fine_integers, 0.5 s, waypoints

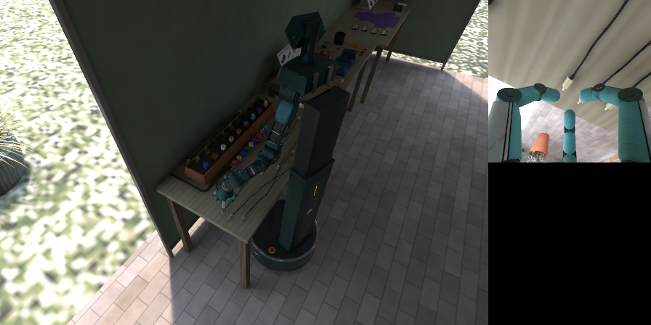R 75 448 877, -3 10 -99, -94 -34 0, 33, tips 0 -25 136, 22 12 136, -21 12 136. Base. Camera -680 911 2154, 53 -43 -73, -63 -77 -1
7511,44777,87688,-25201,17640,1285,3324,0,-2499,13639,2162,1248,13612,-2148,1240,13609,0,0,0

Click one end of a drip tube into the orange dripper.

7953,44546,81994,-25145,17742,1264,3368,0,-2508,13650,2212,1219,13627,-2197,1211,13623,-4,0,3
